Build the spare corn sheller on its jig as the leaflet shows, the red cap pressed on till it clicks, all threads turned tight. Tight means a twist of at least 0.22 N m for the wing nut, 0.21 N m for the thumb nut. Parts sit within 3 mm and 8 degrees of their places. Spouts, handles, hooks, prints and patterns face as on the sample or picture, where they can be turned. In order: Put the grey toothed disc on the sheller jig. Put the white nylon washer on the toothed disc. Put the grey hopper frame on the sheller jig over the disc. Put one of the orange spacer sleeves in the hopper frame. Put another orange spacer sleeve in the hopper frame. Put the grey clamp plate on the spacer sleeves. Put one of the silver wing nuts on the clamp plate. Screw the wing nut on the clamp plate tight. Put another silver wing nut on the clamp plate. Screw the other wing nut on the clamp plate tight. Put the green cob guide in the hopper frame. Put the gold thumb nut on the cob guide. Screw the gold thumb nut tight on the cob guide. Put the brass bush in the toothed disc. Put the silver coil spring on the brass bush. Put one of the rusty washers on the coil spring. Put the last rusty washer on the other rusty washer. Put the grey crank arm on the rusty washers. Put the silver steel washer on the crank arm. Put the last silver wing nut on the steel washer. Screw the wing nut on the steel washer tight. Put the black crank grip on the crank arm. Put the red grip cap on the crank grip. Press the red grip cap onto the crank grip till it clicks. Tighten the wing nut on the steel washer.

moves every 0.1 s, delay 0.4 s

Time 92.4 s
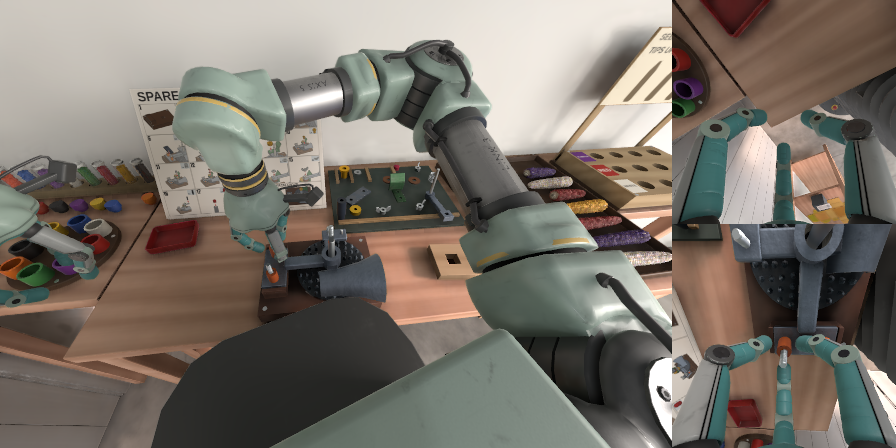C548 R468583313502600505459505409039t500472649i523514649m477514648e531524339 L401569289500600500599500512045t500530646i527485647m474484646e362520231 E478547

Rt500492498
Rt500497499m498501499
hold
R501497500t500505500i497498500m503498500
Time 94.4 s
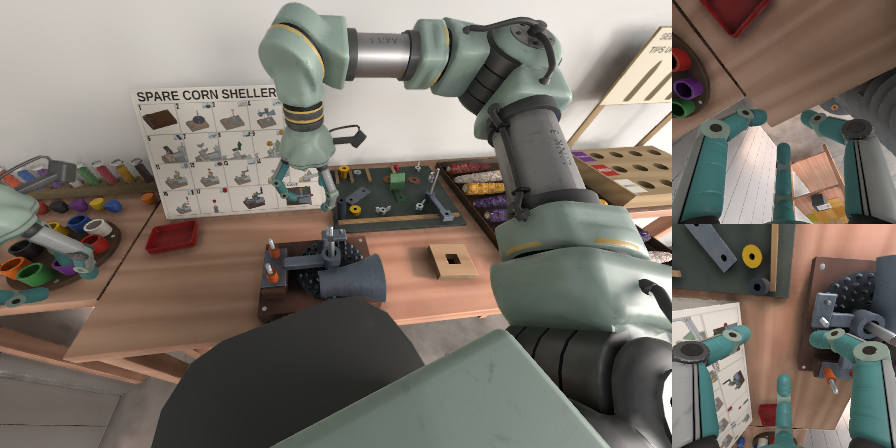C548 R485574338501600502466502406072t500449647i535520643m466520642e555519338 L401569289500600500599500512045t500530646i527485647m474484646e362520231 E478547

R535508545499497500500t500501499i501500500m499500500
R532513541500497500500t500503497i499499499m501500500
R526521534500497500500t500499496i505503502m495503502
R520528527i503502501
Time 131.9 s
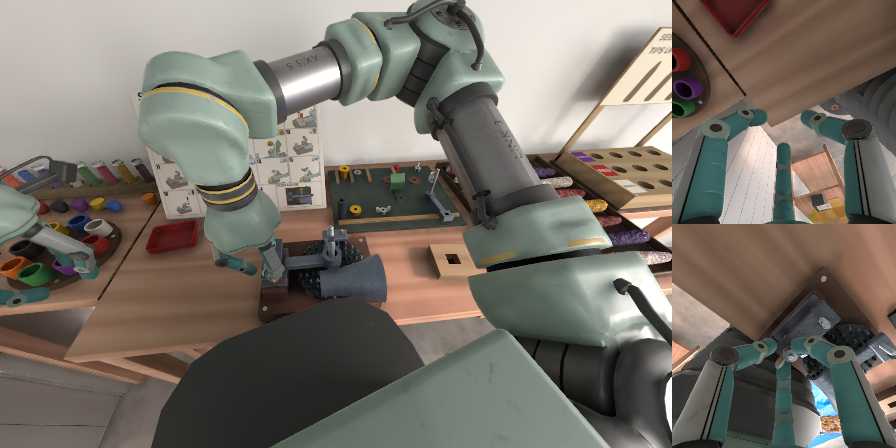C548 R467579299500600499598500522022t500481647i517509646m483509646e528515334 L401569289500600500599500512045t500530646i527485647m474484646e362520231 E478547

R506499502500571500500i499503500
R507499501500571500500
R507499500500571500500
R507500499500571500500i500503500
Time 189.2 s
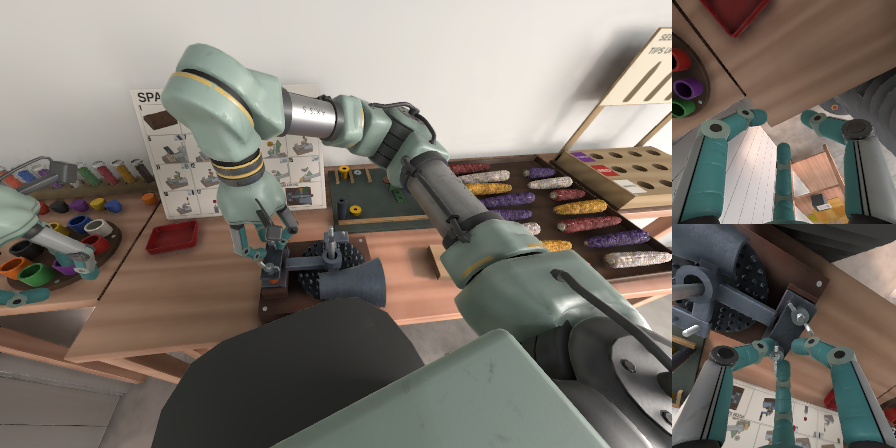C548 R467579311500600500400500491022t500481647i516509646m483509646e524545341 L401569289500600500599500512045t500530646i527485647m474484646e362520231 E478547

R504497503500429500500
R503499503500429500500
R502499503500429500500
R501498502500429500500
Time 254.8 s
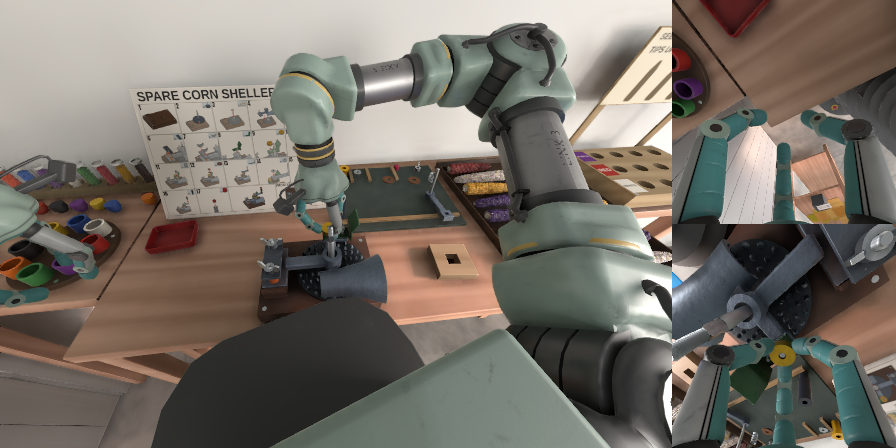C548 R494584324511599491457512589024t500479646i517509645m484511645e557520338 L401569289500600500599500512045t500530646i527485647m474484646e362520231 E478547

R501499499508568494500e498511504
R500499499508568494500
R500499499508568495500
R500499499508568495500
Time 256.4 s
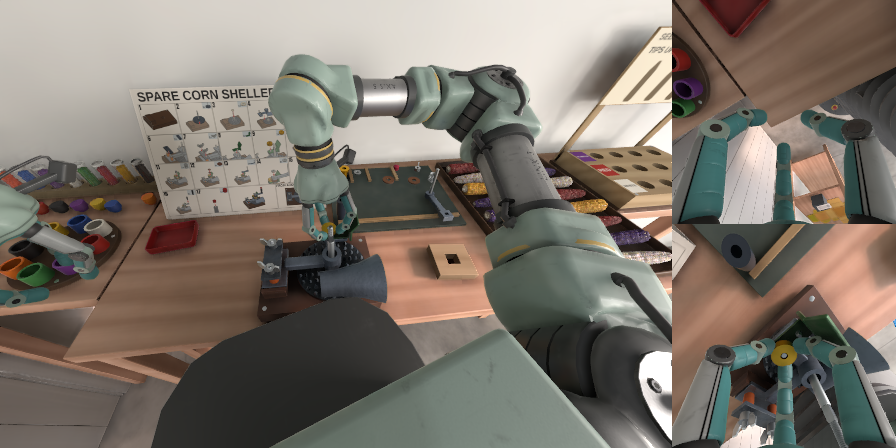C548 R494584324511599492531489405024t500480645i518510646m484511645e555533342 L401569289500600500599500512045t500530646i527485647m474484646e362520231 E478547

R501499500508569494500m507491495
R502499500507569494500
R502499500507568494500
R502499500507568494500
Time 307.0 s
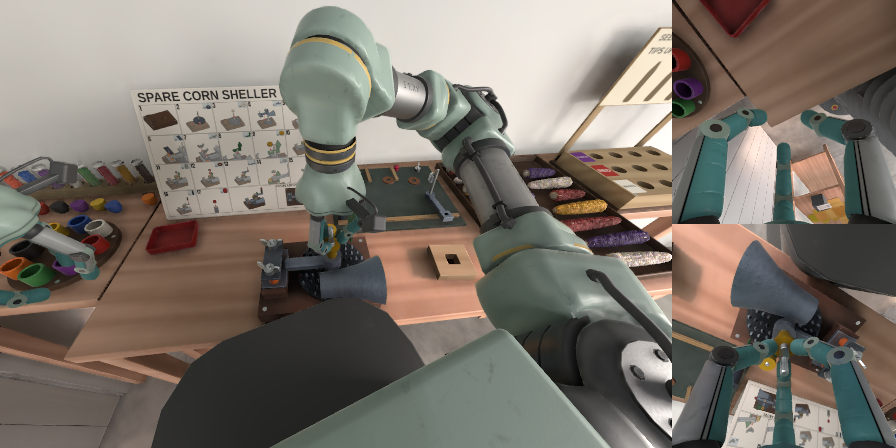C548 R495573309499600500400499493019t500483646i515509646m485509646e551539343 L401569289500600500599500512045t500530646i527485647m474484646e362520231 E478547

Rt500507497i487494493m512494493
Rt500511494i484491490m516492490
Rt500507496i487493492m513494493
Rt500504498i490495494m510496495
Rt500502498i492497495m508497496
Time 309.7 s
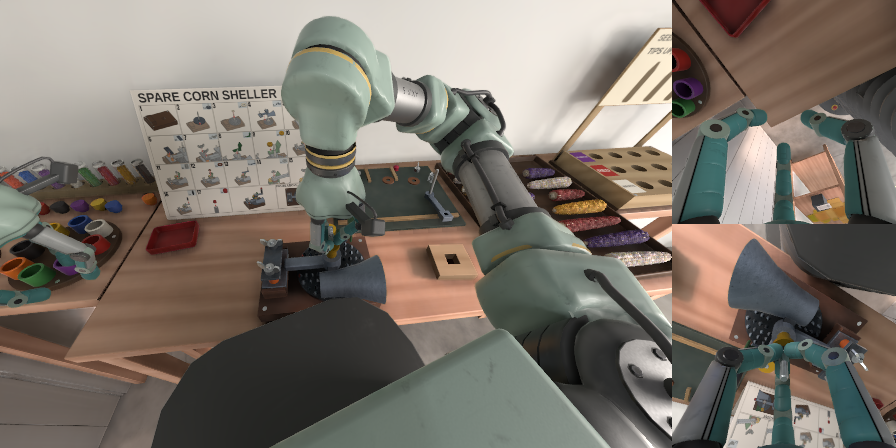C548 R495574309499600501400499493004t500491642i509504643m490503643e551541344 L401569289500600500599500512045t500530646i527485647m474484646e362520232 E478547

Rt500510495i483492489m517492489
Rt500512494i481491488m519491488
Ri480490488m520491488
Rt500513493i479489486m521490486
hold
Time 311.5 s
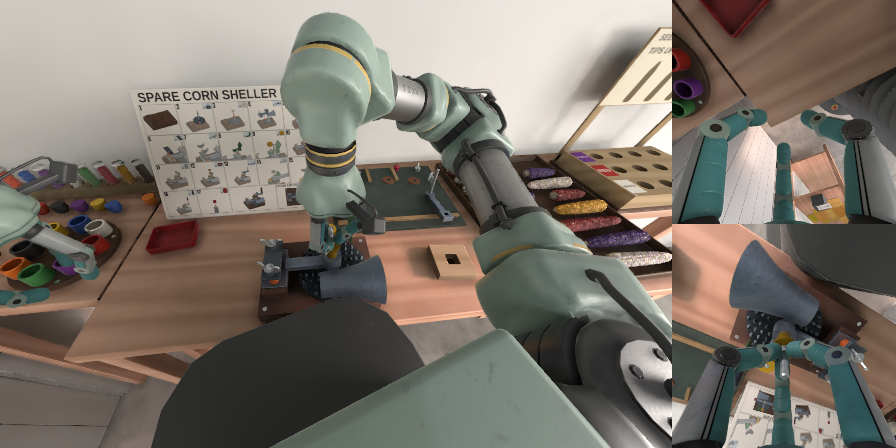C548 R495574309499600500400499493008t500489642i511505643m489504643e551540343 L401569289500600500599500512045t500530646i527485647m474484646e362520231 E478547

R503507499
R502507500m503500500
R501507500t500501499m504500499
hold
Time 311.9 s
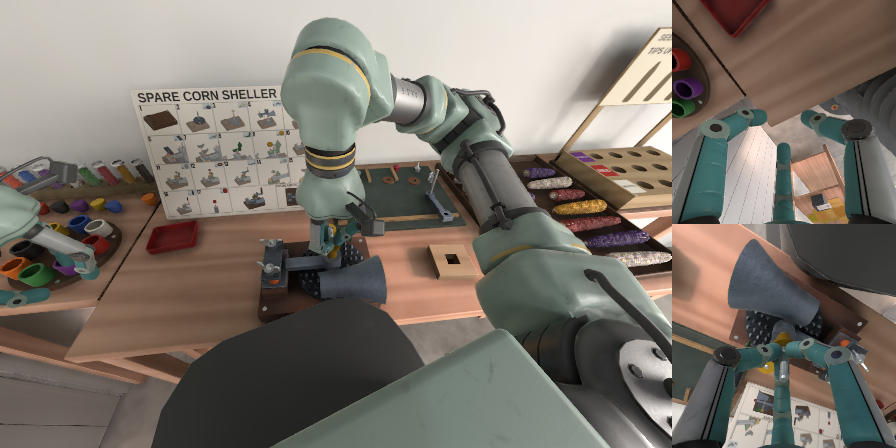C548 R495575309499600500400499493007t500489642i511504642m489503642e551541343 L401569289500600500599500512045t500530646i527485647m474484646e362520231 E478547

Rm505500498
Rm505500499
R501504499i497499500
Rt500502500i497499499m506500499
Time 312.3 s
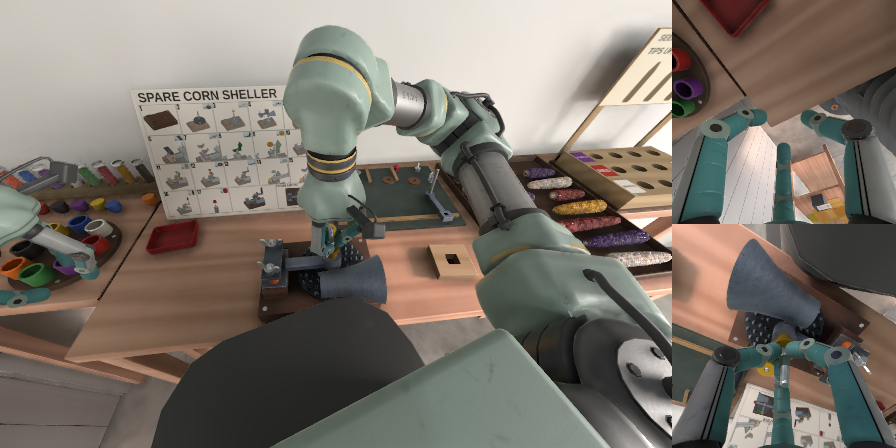C548 R496576309499600500400499493008t500489642i511505643m488504643e551542344 L401569289500600500599500512045t500530646i527485647m474484646e362520232 E478547

hold
R501505499i496499499
R501508499m507500498
R501512499
R501515500
R501516500t500503500
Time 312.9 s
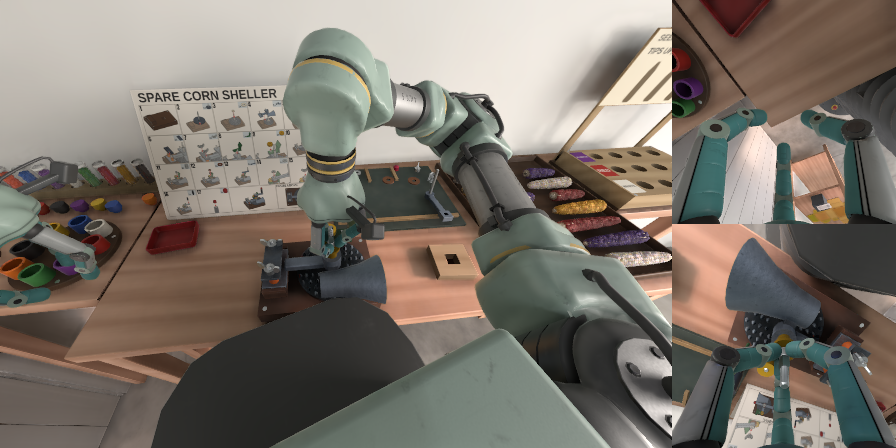C548 R495576309499600500400499493008t500489642i511505643m488504643e551542344 L401569289500600500599500512045t500530646i527485647m474484646e362520232 E478547

R501516500t500503499m508500497
R501516499
R500516499i495498498
R500516499
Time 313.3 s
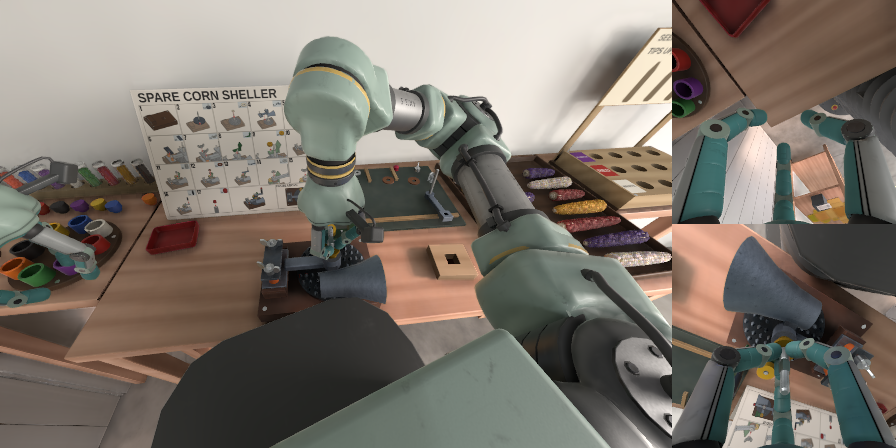C548 R495578309499600500400499493008t500489642i511504643m488504643e551543344 L401569289500600500599500512045t500530646i527485647m474484646e362520232 E478547

R500516500
Rm508499498
Rt500492505i503504504m499505503
Rt500494504i501503502m500503502
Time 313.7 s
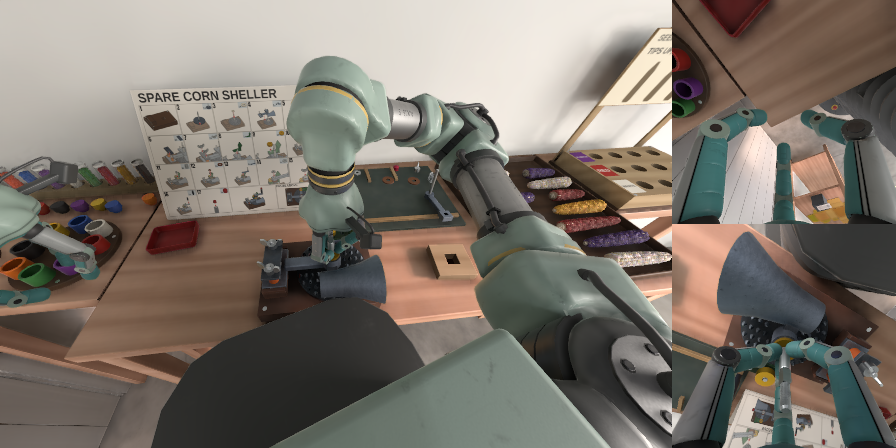C548 R495581309499600500400499493008t500489642i511505642m489504642e551546344 L401569289500600500599500512045t500530646i527485647m474484646e362520232 E478547

Rt500498503i497500501m503500501
Rt500500501i493498498m507498498
R501512500i497499500m503499500
R501505500t500500501i499500500m501500500
R501499500t500499500i501501500m499501500
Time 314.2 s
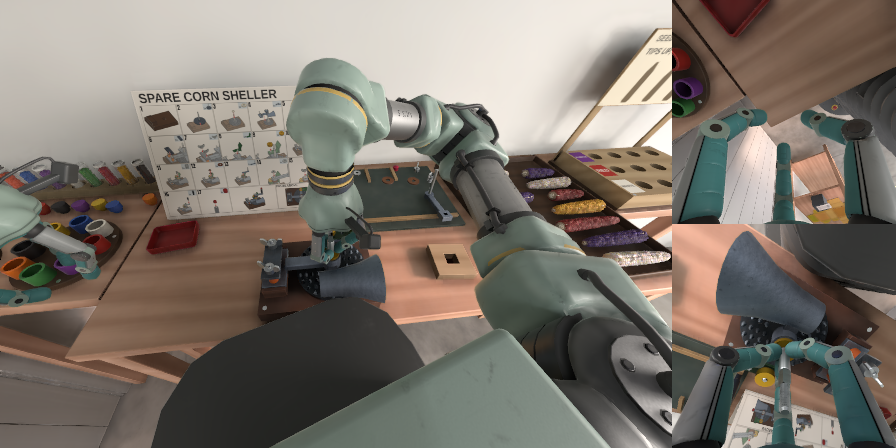C547 R501582310499600501400499494008t500489641i511504641m489504641e558546344 L407570290500600501599500511045t500530646i527485647m474484646e368521233 E478547

R501493499t500497500i503502500m497502500
R501490499
hold
Rt500499501i501501501m499501501
Rt500495503i504503503m496503503
Rt500492504i506505504m495505504
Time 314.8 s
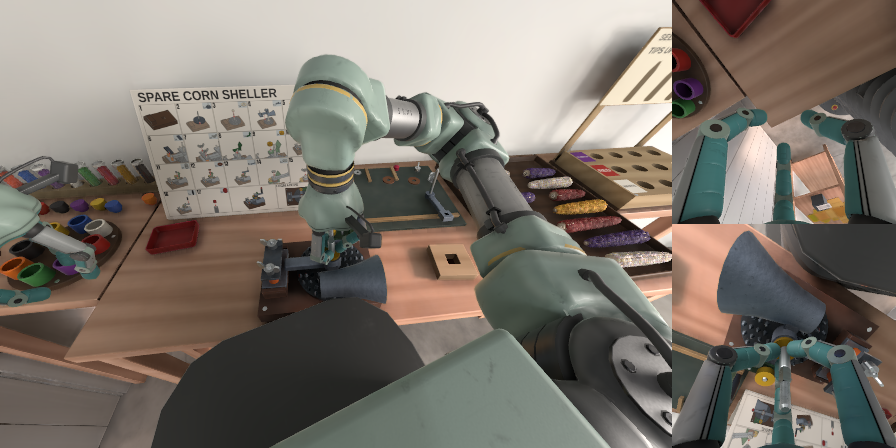C548 R495580309500600500400500493012t500486641i513505642m487505641e551545344 L401569289500600500599500512045t500530646i527485647m474484646e362520232 E478547

Rt500492504m495505504
Ri504504502m496504502
Rt500497501m497502501
Rt500498501
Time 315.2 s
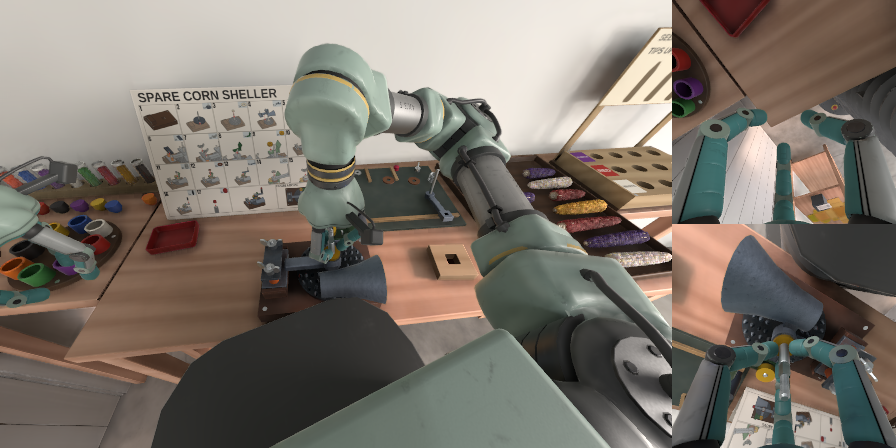C548 R496579309499600500400499493019t500483643i516508643m484508643e551544344 L401569289500600500599500512045t500530646i527485647m474484646e362520231 E478547

Ri501501501
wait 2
R501488499i501500500
R501476499
R501460500
R502451501500499500500
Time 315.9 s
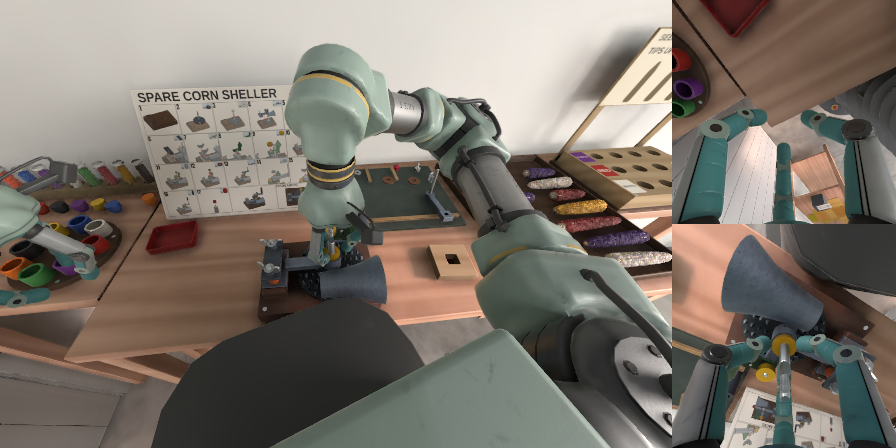C548 R495579309499600500400499493034t500475647i521513647m479512646e551544344 L401569289500600500599500512045t500530646i527485647m474484646e362520231 E478547

R507449506500497500500
R513453512500495500500
R521465520500492500500
R528477528500490500500
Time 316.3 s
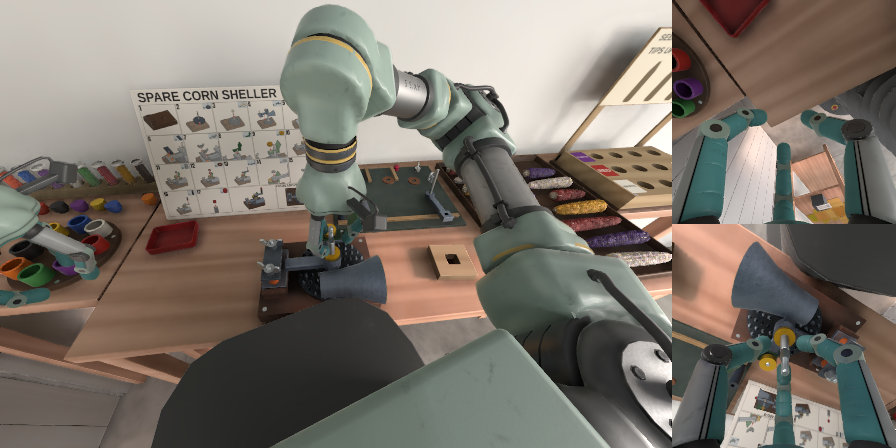C548 R496571309499600500400499493034t500475647i522513647m479512646e551539343 L401569289500600500599500512045t500530646i527485647m474484646e362520231 E478547

R536491537500487500500
R541501544500485500500
R545508548500483500500
R547511549500482500500
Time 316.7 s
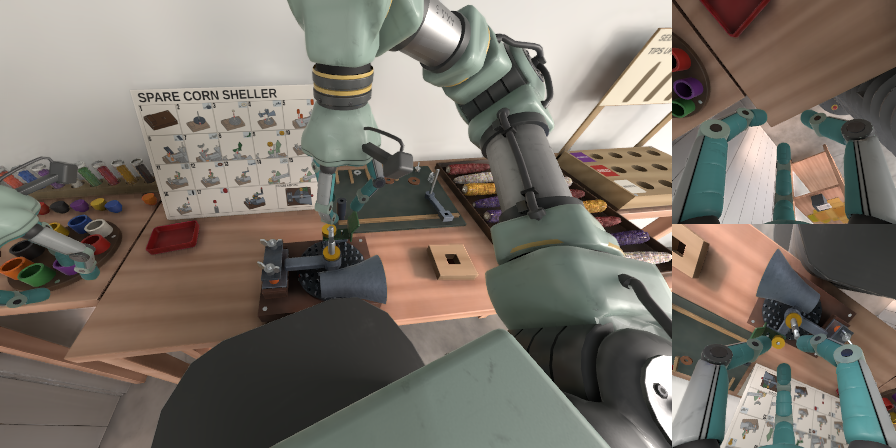C548 R500556314500600500401500486034t500475647i522513647m479512646e557526340 L401569289500600500599500512045t500530646i527485647m474484646e362520231 E478547

R548512550501481499500
R548513550501481499500
R547513550501481499500
R547513550501481500500
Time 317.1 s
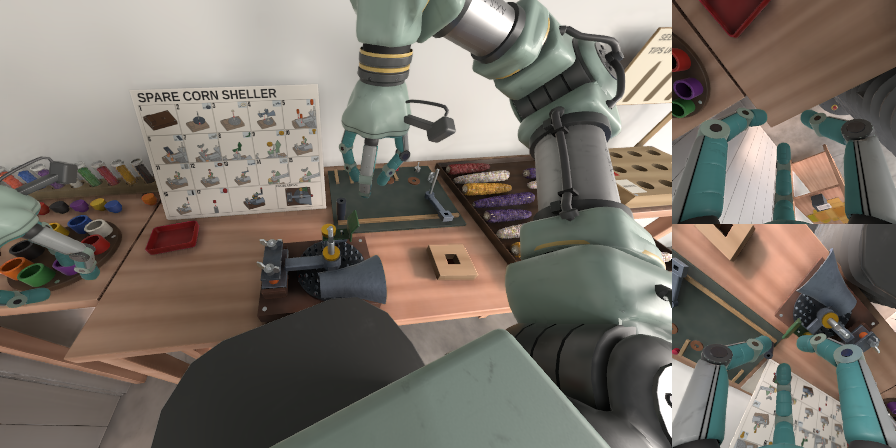C548 R511556326499600499404499472034t500475647i522513647m479512646e575524335 L401569289500600500599500512045t500530646i527485647m474484646e362520231 E478547

R547513549501481500500
R547513550501481500500
R547512549501481499500
R547512550501481499500
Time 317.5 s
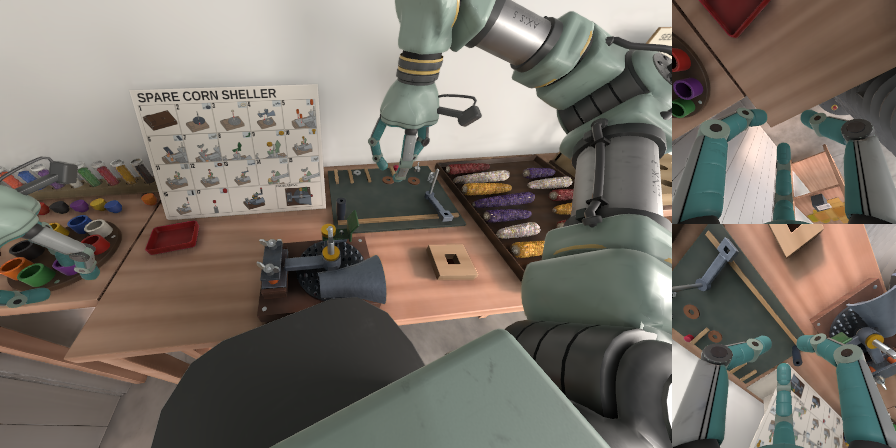C548 R528561346500600499413499450034t500475647i522513647m479512646e591526328 L401569289500600500599500512045t500530646i527485647m474484646e362520231 E478547

R547512549501481499500
R547512549501482499500
R546513548501482499500
R544515547501482500500
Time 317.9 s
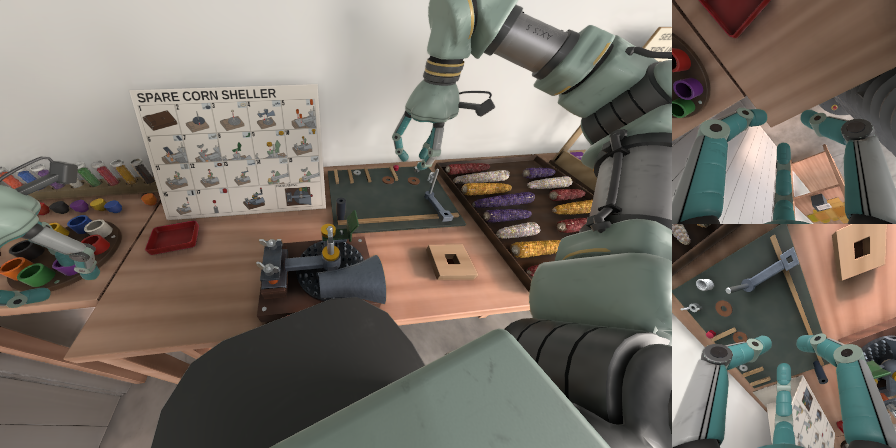C548 R542565361499600499425499434034t500475647i522513647m479512646e598527324 L401569289500600500599500512045t500530646i527485647m474484646e362520231 E478547

R539522542501484500500
R532529534501487500500
R522537524501491499500
R513541514501494499500
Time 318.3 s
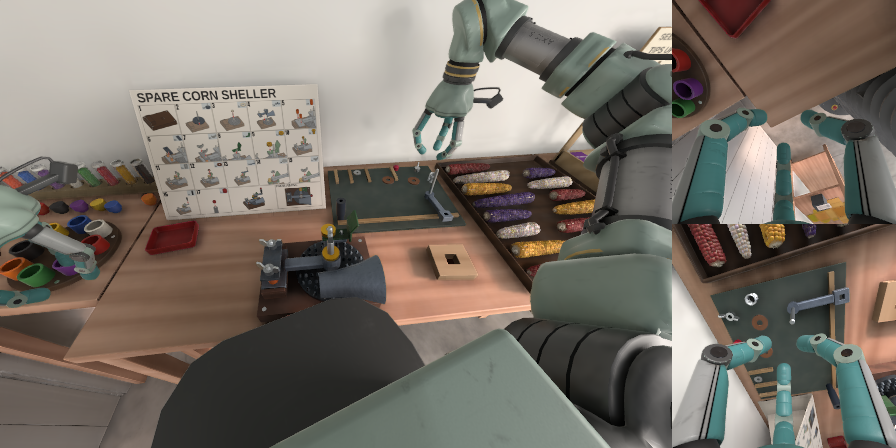C548 R560571380500600499442499419034t500475647i522513647m479512646e599528323 L401569289500600500599500512045t500530646i527485647m474484646e362520231 E478547

R506538507
R502530502
R500518500
R500508498500500500500
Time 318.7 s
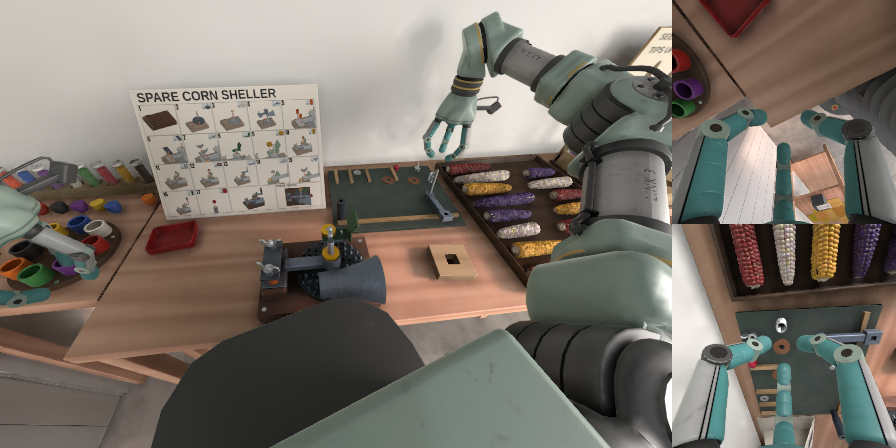C548 R570581391500600499455500411034t500475647i522513647m479512646e597531326 L401569289500600500599500512045t500530646i527485647m474484646e362520231 E478547

hold
hold
hold
hold
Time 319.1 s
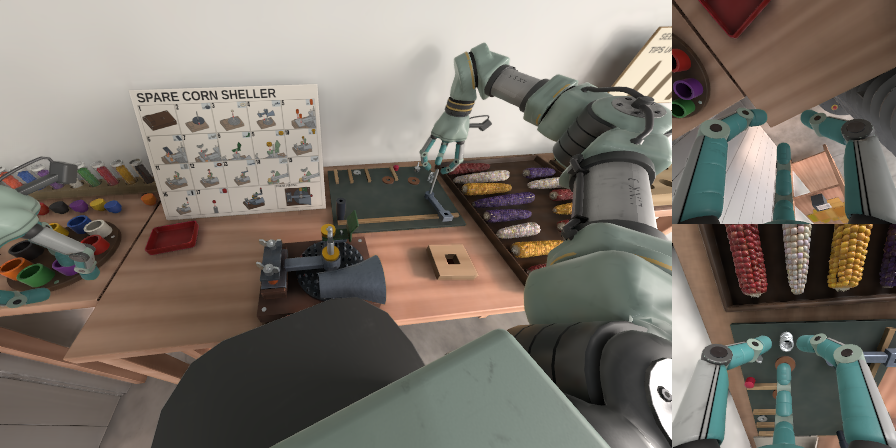C548 R572591393501600500456500410034t500475647i522513647m479512646e597537327 L401569289500600500599500512045t500530646i527485647m474484646e362520231 E478547

hold
hold
R499498499
R499497499
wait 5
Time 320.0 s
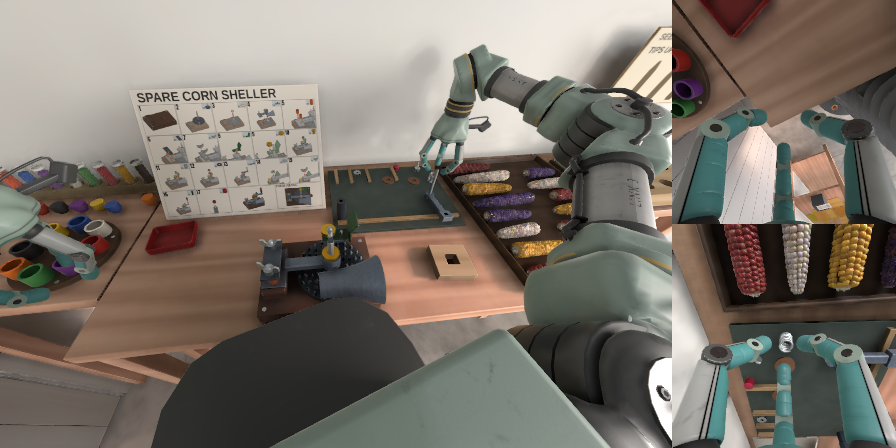C548 R571591392500600500456500410034t500475647i522513647m479512646e597538327 L401569289500600500599500512045t500530646i527485647m474484646e362520231 E478547

hold
R498503497
R496508496501499501500
R497512495
R498514497
R499514498
R499513499
hold
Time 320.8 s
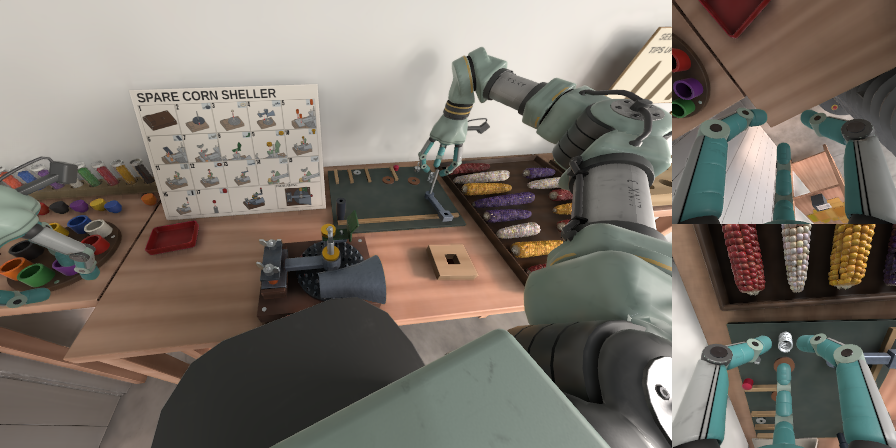C548 R571592392500600500456500410034t500475647i522513647m479512646e598538327 L401569289500600500599500512045t500530646i527485647m474484646e362520231 E478547

R500503499
hold
hold
hold
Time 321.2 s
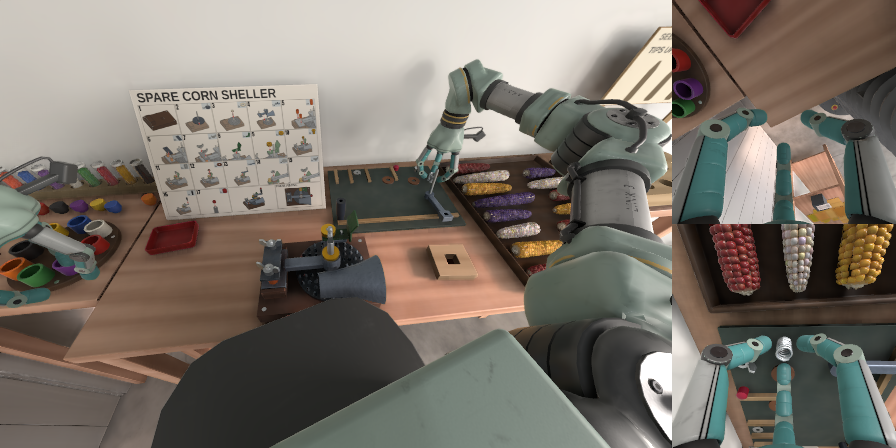C548 R570598392500600500457500410034t500475647i522513647m479512646e599541326 L401569289500600500599500512045t500530646i527485647m474484646e362520231 E478547

Rt500505500i496498500m504498500
hold
Rt500505500i496498500m504498500
Rt500505500i496498500m504498500
Rt500505500i496498500m504498500
Rt500505500i496497500m504498500
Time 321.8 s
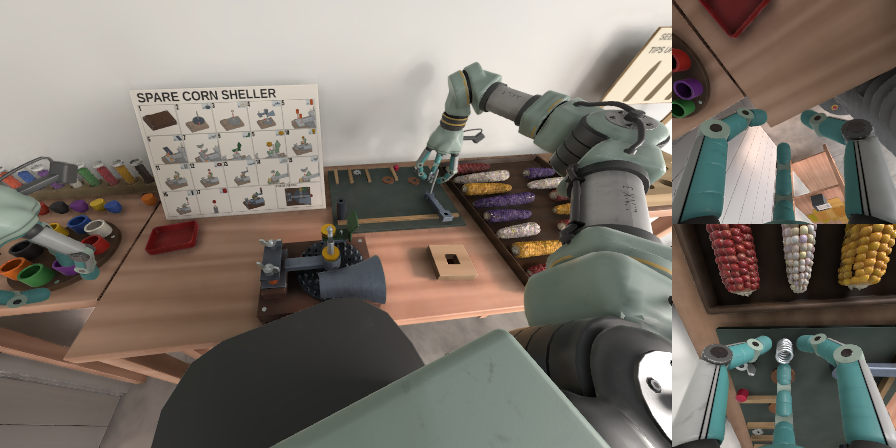C548 R570599392500600500457500410033t500476647i522512647m479512646e599542326 L401569289500600500599500512045t500530646i527485647m474484646e362520231 E478547

Rt500505500i495497500m504498500
Rt500501500i499499500m500499500
Rt500504498i495497497m504497498
Rt500507496i491495495m509495495
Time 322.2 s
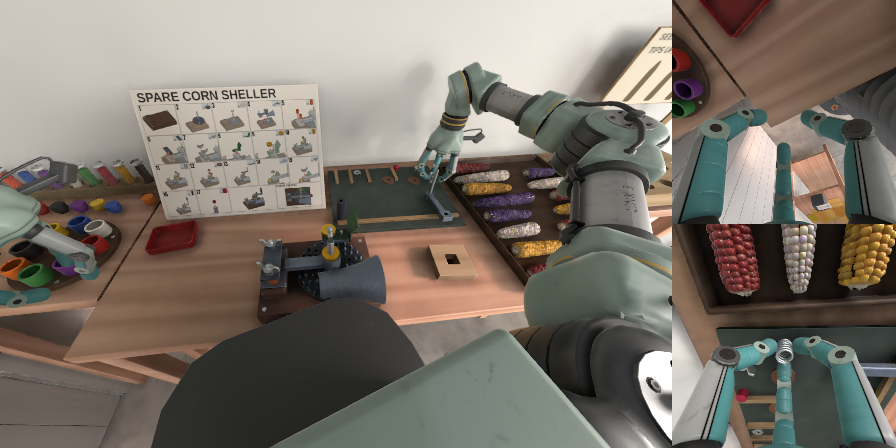C548 R570599392500600500457500410020t500483647i517510647m484509646e599542326 L401569289500600500599500512045t500530646i527485647m474484646e362520231 E478547

Rt500509495i488494493m511494493
Ri489494494m511494494
hold
Rm510494495
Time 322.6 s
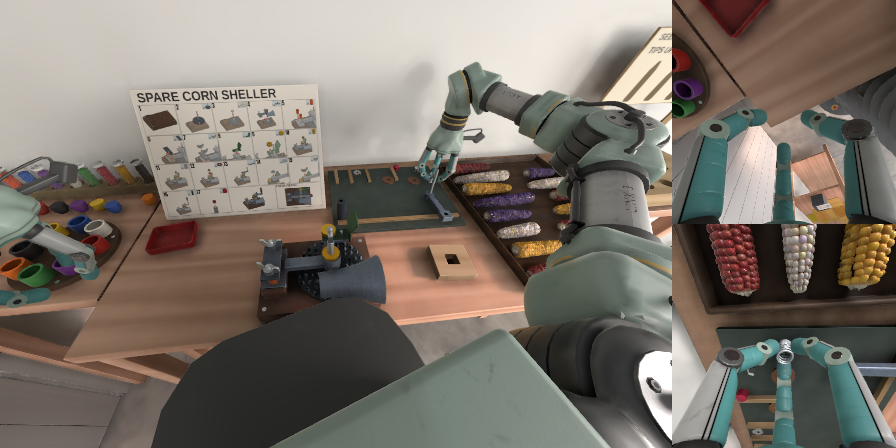C548 R570599392500600500457500410018t500485647i515509647m485509647e599542326 L401569289500600500599500512045t500530646i527485647m474484646e362520231 E478547

hold
hold
hold
hold
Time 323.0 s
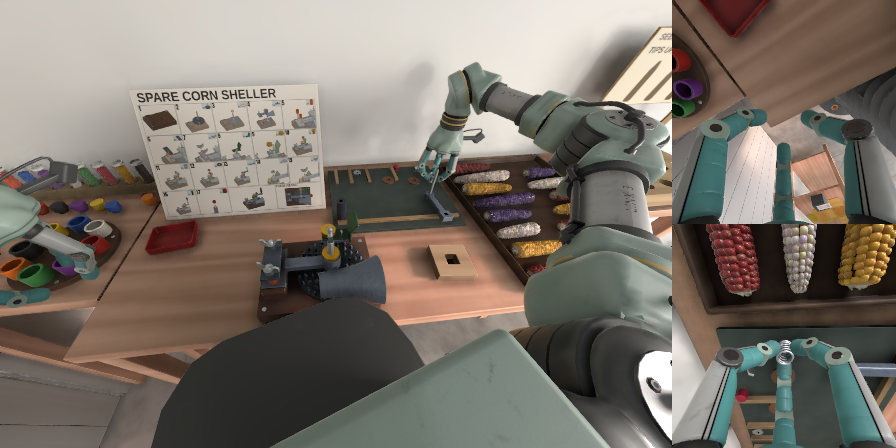C548 R570599392500600500457500410015t500486646i514508646m487508646e599542326 L401569289500600500599500512045t500530646i527485647m474484646e362520231 E478547

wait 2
R500487498
R499476498
R497461495
R492454492
R486452484
R478455477
R469464467
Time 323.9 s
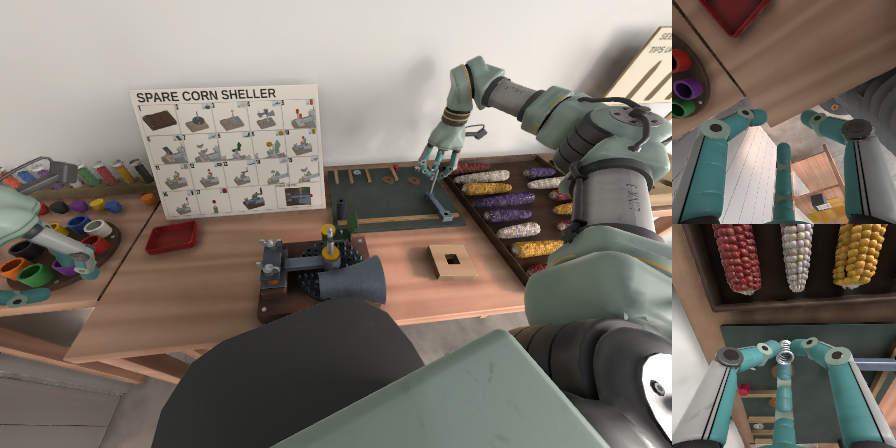C548 R570595391499600500457500410015t500486646i514508646m486508646e599540326 L401569289500600500599500512045t500530646i527485647m474484646e362520231 E478547

R462471460
R456478454499500500500
R453481451
R452483449
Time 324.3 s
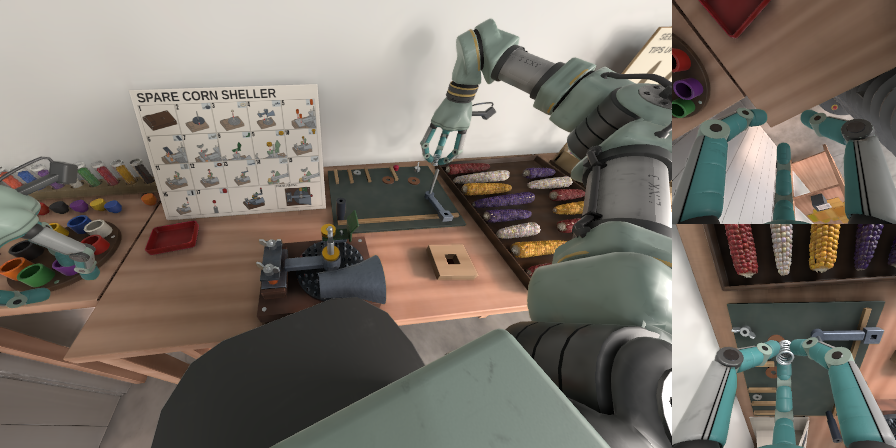C548 R565580386500600501457500410015t500486646i514508646m486508646e599533325 L401569289500600500599500512045t500530646i527485647m474484646e362520231 E478547

R452483449
R452483449
R452483449
R452484449
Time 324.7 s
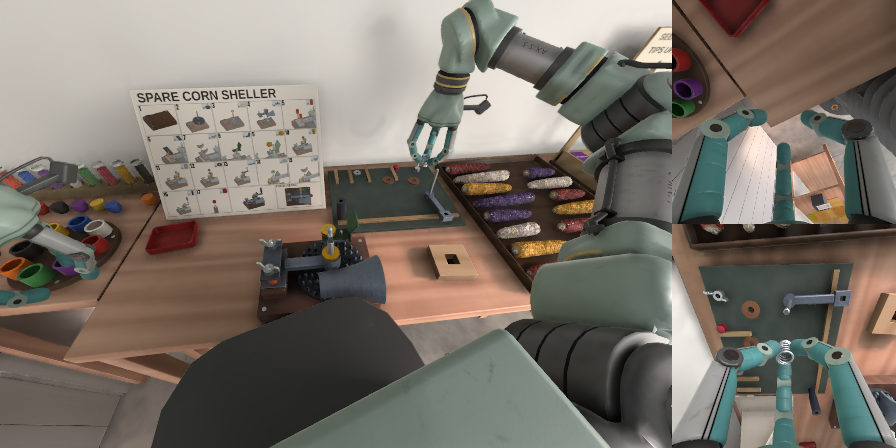C548 R551572372500600500457500410015t500486646i514508646m486508646e600530323 L401569289500600500599500512045t500530646i527485647m474484646e362520231 E478547

R452484449
R452484450
R452483450
R452483450
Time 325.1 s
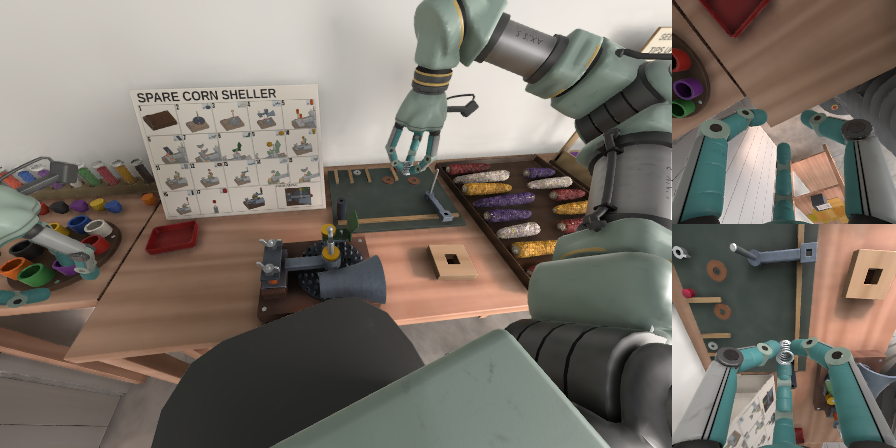C548 R535567355500600500457500410015t500486646i514508646m486508646e597527325 L401569289500600500599500512045t500530646i527485647m474484646e362520231 E478547

R452484449499501500500
R453484449
R453484450
R456484452
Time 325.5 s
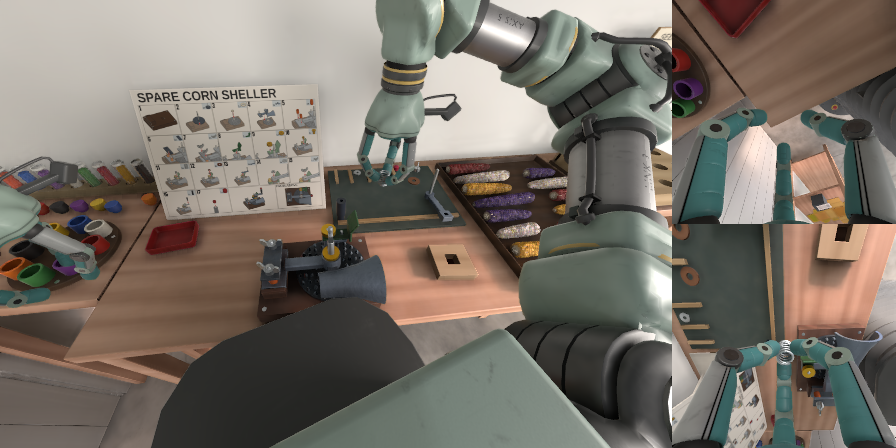C548 R519562338500600500457500410015t500486646i514508646m486508646e587524330 L401569289500600500599500512045t500530646i527485647m474484646e362520231 E478547

R460487457
R472496468
R483504481
R494507491
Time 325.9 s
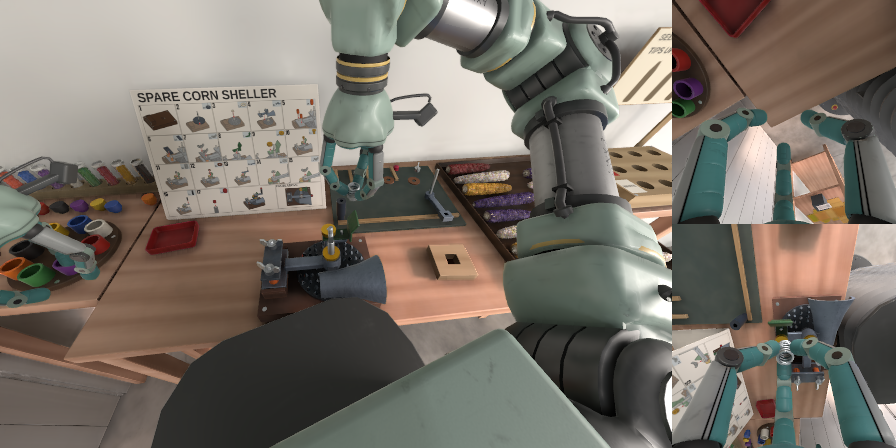C548 R503557321501600500456500410015t500486646i514508646m486508646e570519335 L401569289500600500599500512045t500530646i527485647m474484646e362520231 E478547

hold
hold
hold
hold
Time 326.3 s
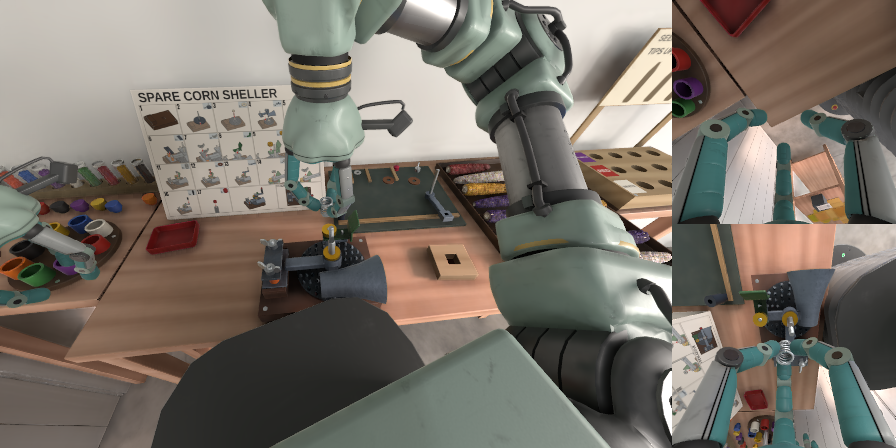C548 R494555312501600500456500410015t500486646i514508646m486508646e555517337 L401569289500600500599500512045t500530646i527485647m474484646e362520232 E478547

hold
R501499500
hold
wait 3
R502500500
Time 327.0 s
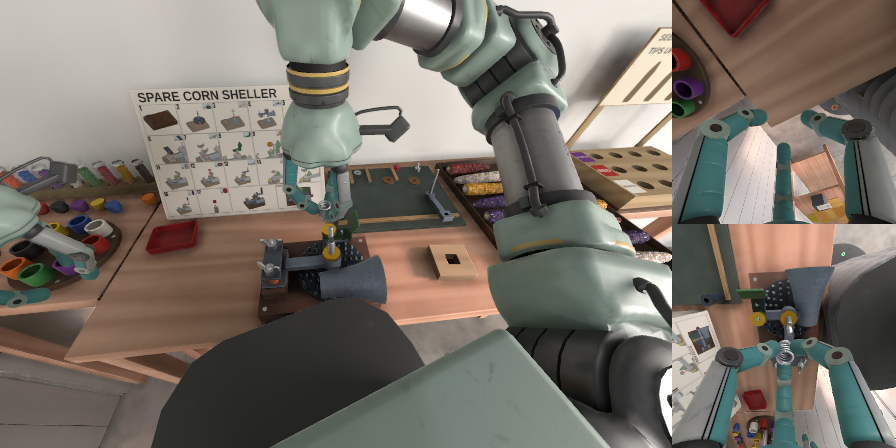C548 R493557311500600500456500410015t500486646i514508646m486508646e554518338 L401569289500600500599500512045t500530646i527485647m474484646e362520231 E478547

hold
hold
hold
hold
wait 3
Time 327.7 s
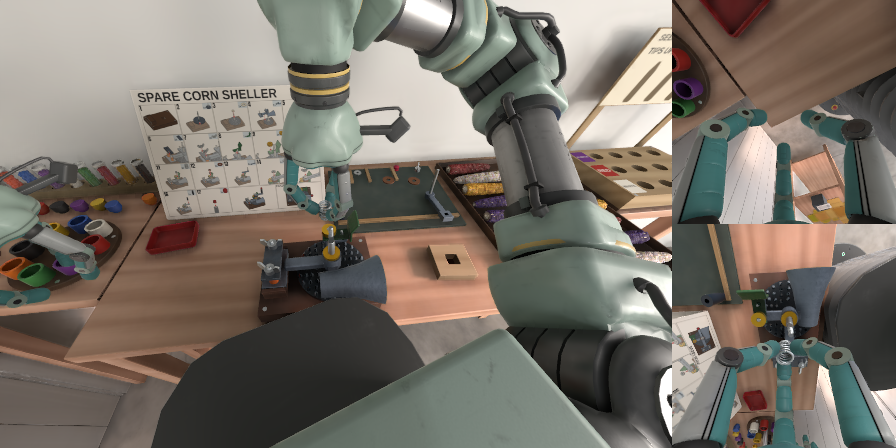C548 R493557311500600500456500410015t500486646i514508646m486508646e555519338 L401569289500600500599500512045t500530646i527485647m474484646e362520231 E478547

R505503495500500498500
R508508492499500497500
R508515492499500497500
R505518495499500498500
R502523498
R501527498
R501531499
R501532499
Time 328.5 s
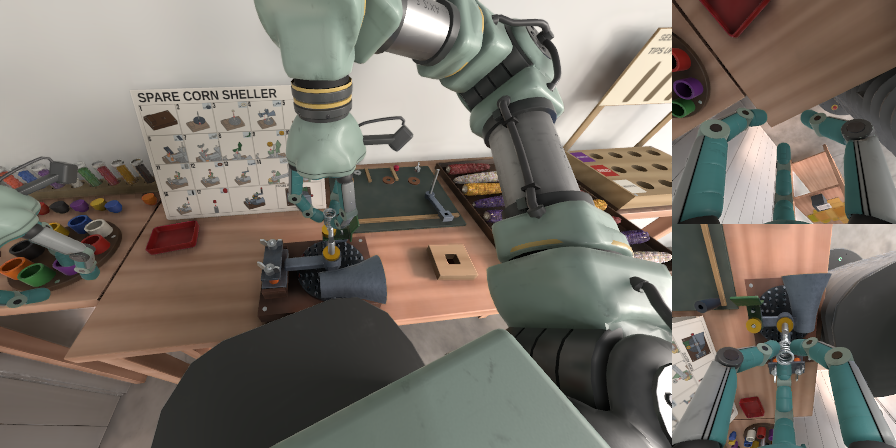C548 R495560309503600499456500410015t500486646i514508646m486508646e554520338 L401569289500600500599500512045t500530646i527485647m474484646e362520231 E478547

R502529499
R501524499
R501515499
hold
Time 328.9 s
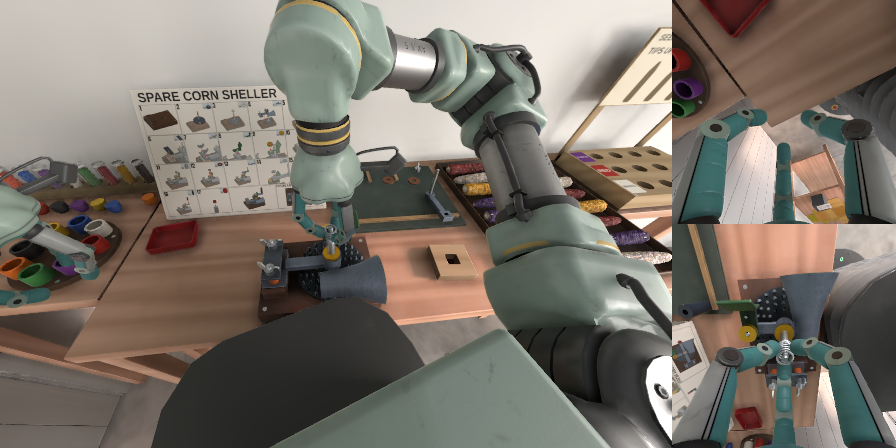C548 R495570309504600498456500410015t500486646i514508646m486508646e554526340 L401569289500600500599500512045t500530646i527485647m474484646e362520231 E478547

hold
hold
Rt500505498i492496496m508496496
Rt500502499i497498499m503498499
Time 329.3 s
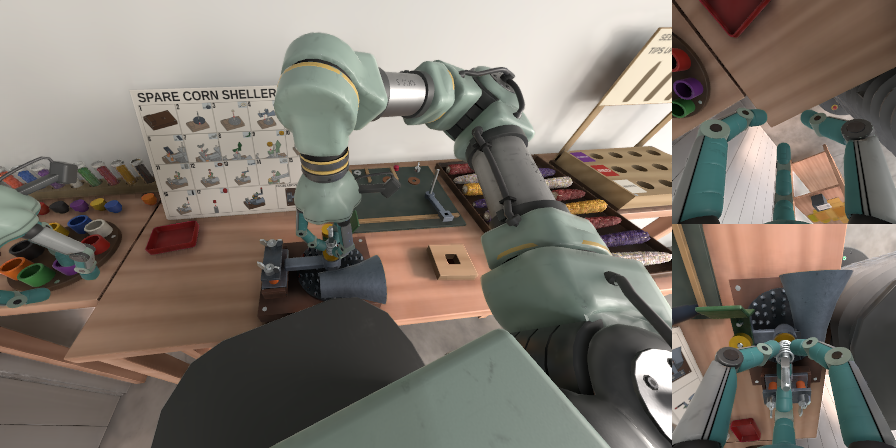C548 R495578309504600498456500410015t500486646i514508646m486508646e554533342 L401569289500600500599500512045t500530646i527485647m474484646e362520231 E478547

Rt500499500i501500500m499500500
Rt500498500i502501500m498501500
Rt500497500i503502500m497502500
Rt500496500i503502500m497502500
Rt500494500i503502500m496502500
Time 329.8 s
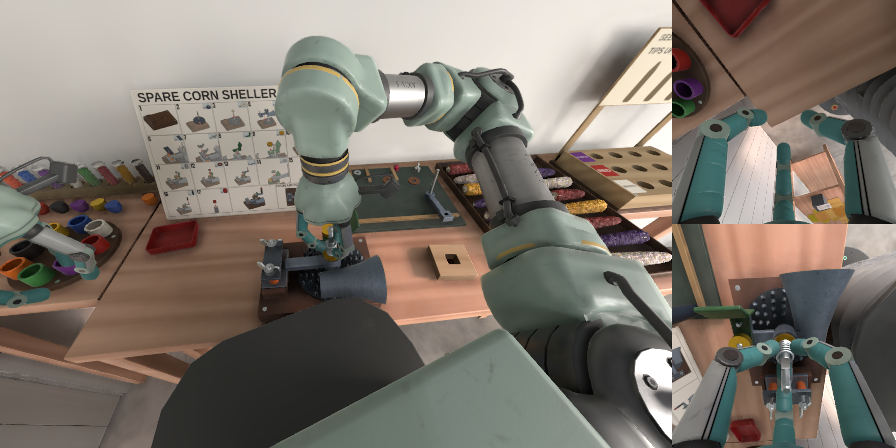C548 R495578309504600498456500410016t500485646i515508647m486508646e554533342 L401569289500600500599500512045t500530646i527485647m474484646e362520231 E478547

Rt500495500i503502500m497502500
Ri502501500
hold
Rm499500500
